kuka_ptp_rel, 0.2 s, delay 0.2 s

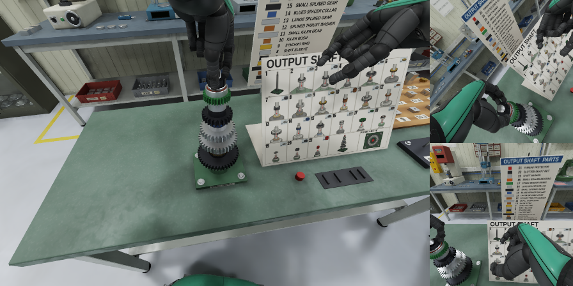R joints 106 76 -66 122 -84 61 -118, 502 -160 299, 0 62 -79, 100 0 0, 32, tips 16 15 125, 15 79 126, 6 44 74, -10 40 66, -21 39 60. L joints 127 39 -79 117 82 -91 70, 470 36 296, -1 0 -100, -99 15 0, 27, tips 15 -26 125, 24 -67 125, 6 -69 126, -10 -40 66, -21 -39 60. Torso joints 156. Base. Camera 192 7 432, 66 9 -75, 11 -99 -3

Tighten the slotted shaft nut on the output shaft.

R: PTP_REL {A1 0.27, A2 -0.14, A3 0.16, A4 -0.02, A5 0.05, A6 0.28, A7 0.16}
R: GRIP(31.8)
L: PTP_REL {A1 -4.68, A2 -0.01, A3 3.70, A4 -6.78, A5 13.10, A6 2.48, A7 -30.68}
L: GRIP(8.3)
L: SET_thumb({thumb_x 0.3, thumb_y -3.4, thumb_z -0.7})
L: SET_index({index_x -0.3, index_y 3.0, index_z -0.6})
L: SET_middle({middle_x 0.1, middle_y 2.6, middle_z -0.7})
L: SET_ring({ring_x 0.1, ring_y -0.5, ring_z -1.8})
L: SET_little({little_x 0.9, little_y 0.0, little_z -1.4})
SET_torso({t1 -1.3})
